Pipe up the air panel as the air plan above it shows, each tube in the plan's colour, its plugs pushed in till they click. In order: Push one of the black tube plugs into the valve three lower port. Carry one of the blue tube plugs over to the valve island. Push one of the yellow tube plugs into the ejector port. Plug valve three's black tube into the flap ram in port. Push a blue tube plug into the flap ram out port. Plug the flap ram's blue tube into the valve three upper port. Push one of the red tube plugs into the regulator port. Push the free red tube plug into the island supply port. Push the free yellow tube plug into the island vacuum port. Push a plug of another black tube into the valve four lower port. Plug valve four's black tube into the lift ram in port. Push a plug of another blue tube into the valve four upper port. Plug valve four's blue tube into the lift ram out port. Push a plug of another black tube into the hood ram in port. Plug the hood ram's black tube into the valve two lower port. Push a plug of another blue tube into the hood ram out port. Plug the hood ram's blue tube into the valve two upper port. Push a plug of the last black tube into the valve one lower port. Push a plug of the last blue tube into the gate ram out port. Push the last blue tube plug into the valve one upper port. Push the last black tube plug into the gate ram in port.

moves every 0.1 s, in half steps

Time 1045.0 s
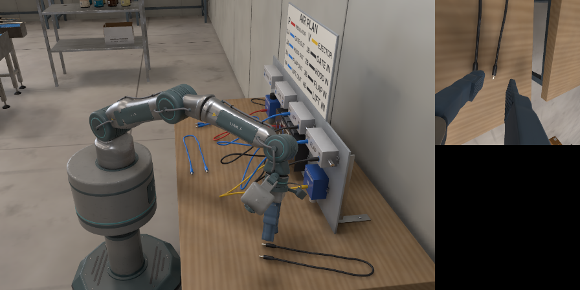C530 R531695457487592463472461413045e463625539

R514558504
R508540503
R501526504
R498510504
R497502503
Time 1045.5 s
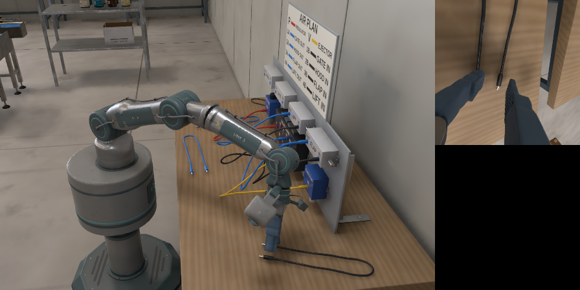C530 R533704457488592463472461412044e465630538

hold
hold
R497498503
hold
R499498501500500500467
R503506497499494499500
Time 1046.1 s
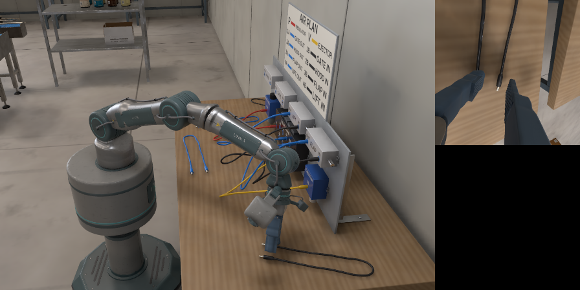C530 R533705457488592463472461412044e466631538

R505518493500488497500
R505522493501488499500
R503522494500492500500
R501520499
R497516503
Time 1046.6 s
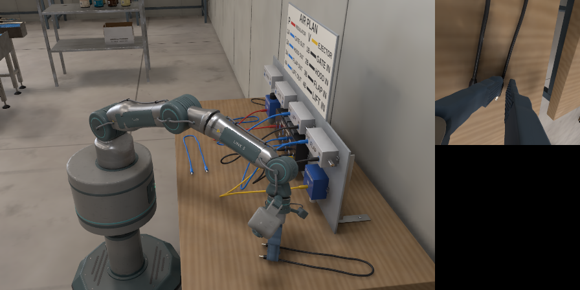C530 R535711455491592462479461410011e466633537

R497512503
R499510501
R497506503
R497500503
hold
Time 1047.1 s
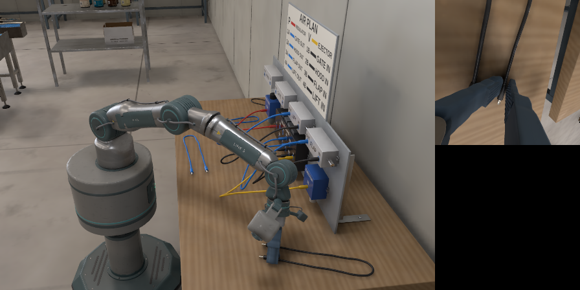C530 R535714455491592462479461410011e466634537

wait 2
R497502503
R497508503500498500500
R497512503
R496512501
hold
